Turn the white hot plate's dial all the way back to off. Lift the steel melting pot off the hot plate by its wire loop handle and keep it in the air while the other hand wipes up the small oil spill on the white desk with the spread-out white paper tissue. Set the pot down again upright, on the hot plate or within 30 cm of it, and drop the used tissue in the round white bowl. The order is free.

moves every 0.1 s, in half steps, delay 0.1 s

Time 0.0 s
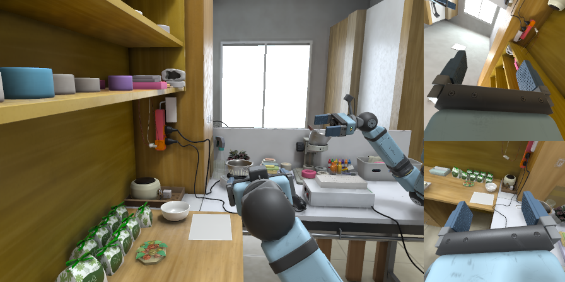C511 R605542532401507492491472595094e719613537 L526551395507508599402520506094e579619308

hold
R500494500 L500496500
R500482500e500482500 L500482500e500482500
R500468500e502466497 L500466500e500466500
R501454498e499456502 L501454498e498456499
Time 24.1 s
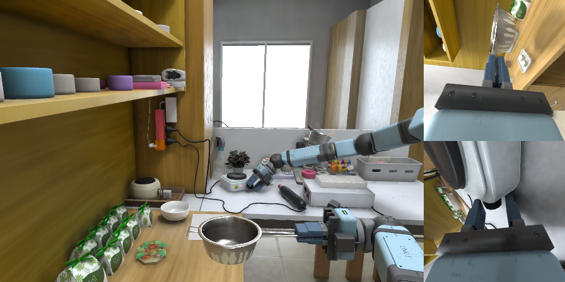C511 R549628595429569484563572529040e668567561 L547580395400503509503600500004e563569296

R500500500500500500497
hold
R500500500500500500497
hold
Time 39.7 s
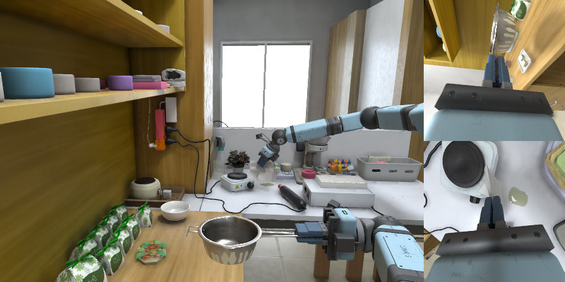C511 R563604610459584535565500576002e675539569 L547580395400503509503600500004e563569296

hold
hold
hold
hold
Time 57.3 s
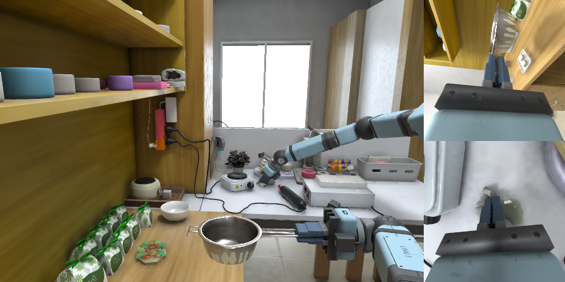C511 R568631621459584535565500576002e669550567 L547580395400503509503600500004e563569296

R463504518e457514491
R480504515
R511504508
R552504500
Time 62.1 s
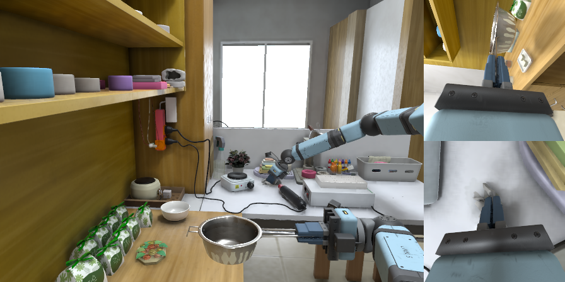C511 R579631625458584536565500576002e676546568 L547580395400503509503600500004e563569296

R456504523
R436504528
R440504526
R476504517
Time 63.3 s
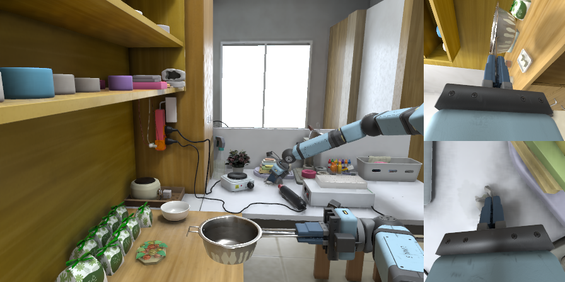C511 R579631628459584535565500576002e676546568 L547580395400503509503600500004e563569296

R427504512
R464504502
R504504491
R546504481
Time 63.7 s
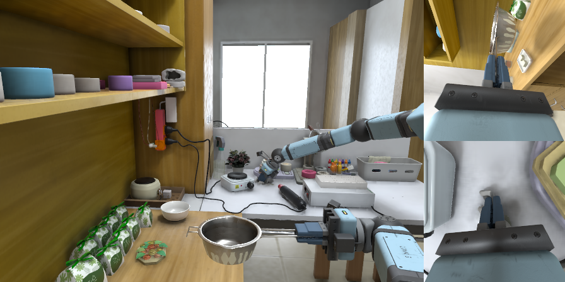C511 R568631629459584535565500576002e665552566 L547580395400503509503600500004e563569296

R569504473
R559504476
R530504485
R482504497
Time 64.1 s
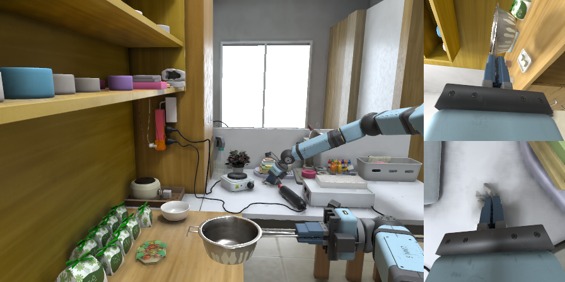C511 R578631624458584536565500576002e676546568 L547580395400503509503600500004e563569296

R444504509
R425504512
R427504512
R462504502
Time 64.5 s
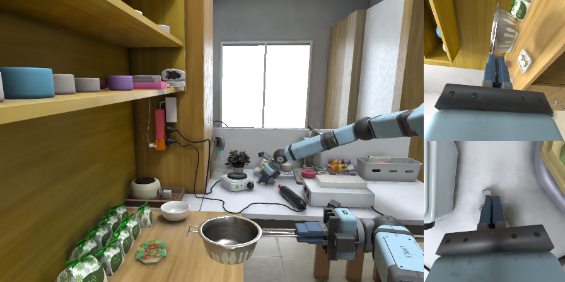C511 R567631626459584535565500576002e668551566 L547580395400503509503600500004e563569296

R504504491
R546504481
R567504475
R552504478
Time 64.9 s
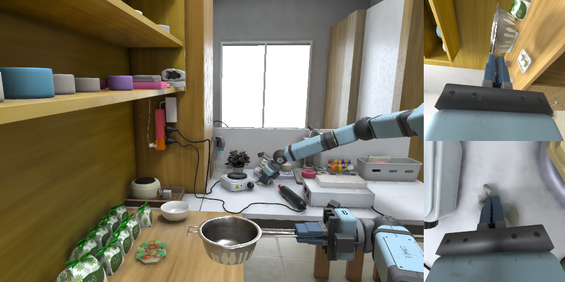C511 R570631623459584536565500576002e668551566 L547580395400503509503600500004e563569296

R520504485
R481504496
R455504505
R464504506
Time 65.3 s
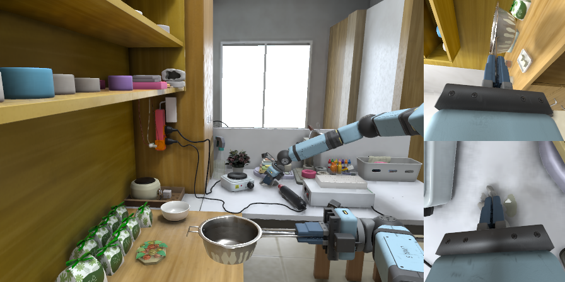C511 R571631621459584535565500576002e673548567 L547580395400503509503600500004e563569296

hold
R499504502
hold
hold
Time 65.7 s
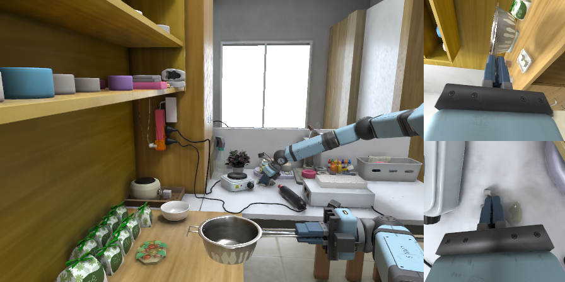C511 R568631621459584535565500576002e669550567 L547580395400503509503600500004e563569296

R484504516e478504496
R472504529
R489504529
R522504521
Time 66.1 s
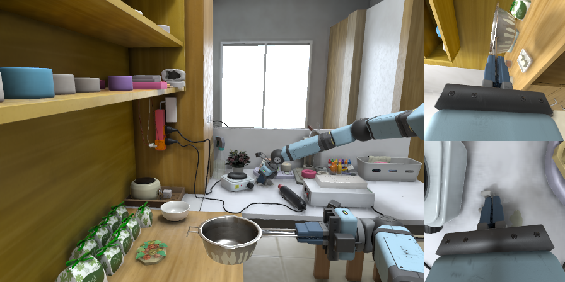C511 R565631625459584535565500576002e665551566 L547580395400503509503600500004e563569296

R561504514
R589504507
R581504507
R551504512
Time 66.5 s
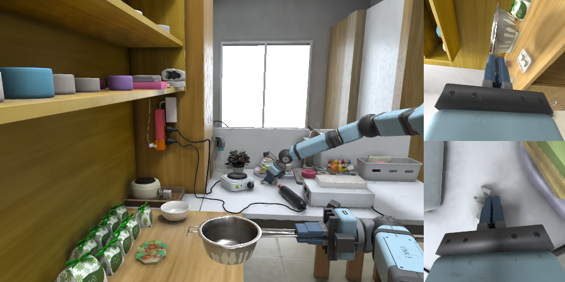C511 R578631627458584536565500576002e673548568 L547579395400503509503600500004e563569296

R500504517
R461504524 Le496494502
R440504526
R442504522
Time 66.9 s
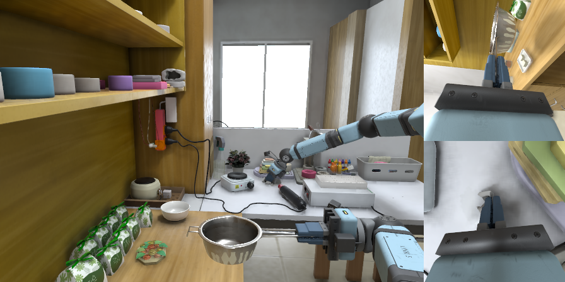C511 R576631631459584535565500576002e673548567 L547580395400503509503600500004e563569296

R475504511
R515504503
R552504496
R574504489
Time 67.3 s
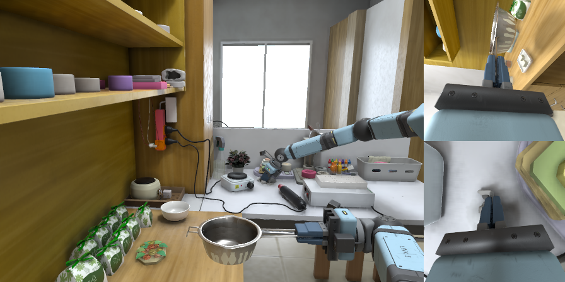C511 R573631632459584536565500576002e668552566 L547580395400503509503600500004e563569296

R566504491
R540504496
R494504508
R457504518
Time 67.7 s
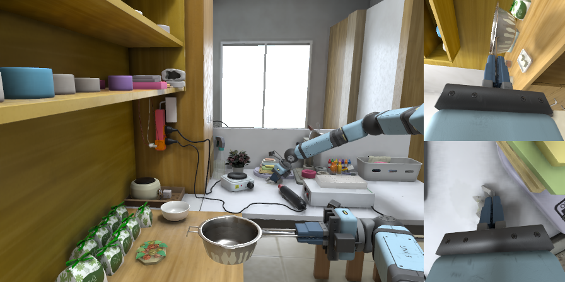C511 R584631631459584536565500576002e678545568 L547580395400503509503600500004e563569296

R439504523e438532487
R442504522
R473504513
R515504503
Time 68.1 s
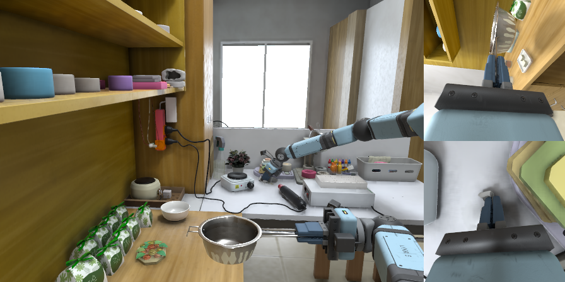C511 R573631635459584535565500576002e667552566 L547580395400503509503600500004e563568296

R550504492
R568504480
R557504479
R531504488
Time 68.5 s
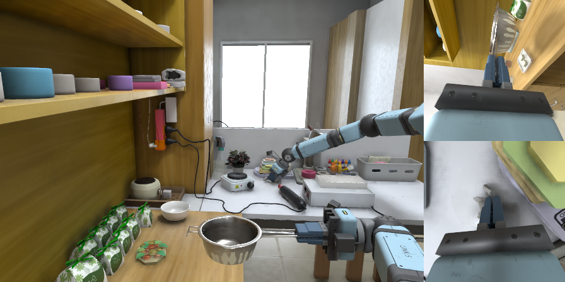C511 R583631632459584536565500576002e675547568 L547580395400503509503600500004e563568296

R487504501
R450504508
R431504514
R433504514
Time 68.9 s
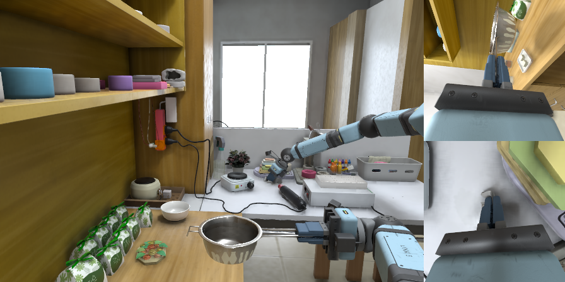C511 R578631633459584535565500576002e674548567 L547580395400503509503600500004e563569296

R466504503
R507504493
R545504485
R566504476
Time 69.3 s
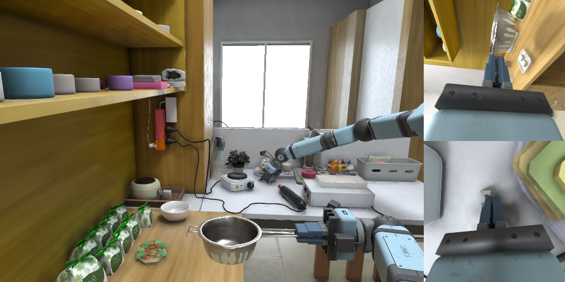C511 R574631633459584536565500576002e668552566 L547580395400503509503600500004e563569296

R558504480
R531504488
R486504499
R451504509e453524493
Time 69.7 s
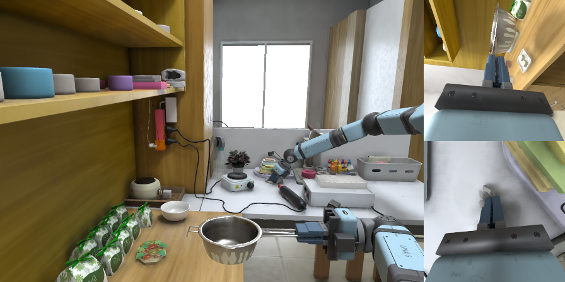C511 R582631629459584536565500576002e678546568 L547580395400503509503600500004e563569296

R436504518e437532489
R440504521e439532486
R475504514
R516504504
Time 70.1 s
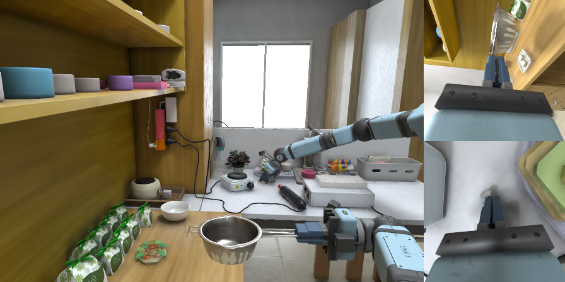C511 R570631632459584535565500576002e666552566 L547580395400503509503600500004e563569296

R555504495
R577504489
R566504491
R538504498
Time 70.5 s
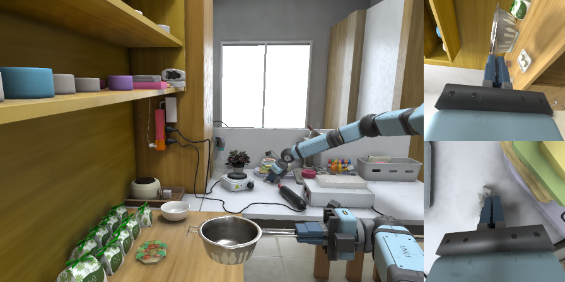C511 R581631631459584536565500576002e675547568 L547580395400503509503600500004e563569296

R496504509
R457504518
R429504513
R424504502
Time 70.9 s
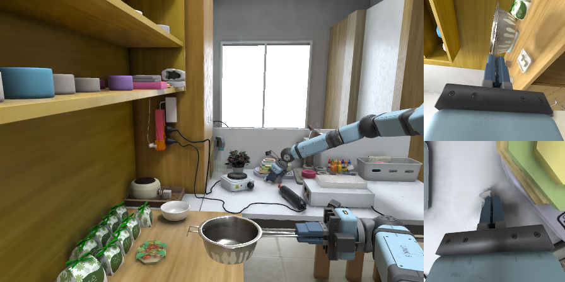C511 R578631633459584535565500576002e674548567 L547580395400503509503600500004e563569296

R453504486
R490504476
R530504465
R549504459
